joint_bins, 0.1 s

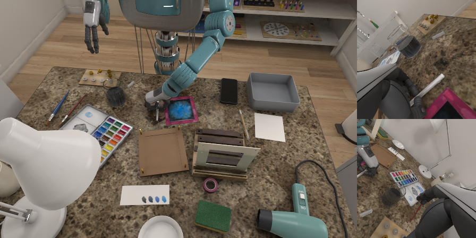R joints 15 10 -20 144 0 -115 22, 375 -169 201, -2 0 -100, 100 0 -2, 96, tips 15 -12 123, 21 106 124, 4 106 125. L joints 40 9 -34 59 58 -66 -63, 513 69 -3, 0 -1 -100, -22 98 -1, 0, tips 18 -36 106, 19 -54 108, 7 -44 69. Torso joints 333. Base. Camera 1044 256 672, -59 -11 -80, -18 98 0

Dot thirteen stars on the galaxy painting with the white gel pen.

128 128 128 128 128 128 128 255 128 128 128 128 128 128 128 128 128 127 130 128 135 126 126 134 1 129 123 125 129 132 124 128 128 128 128 128 128 128
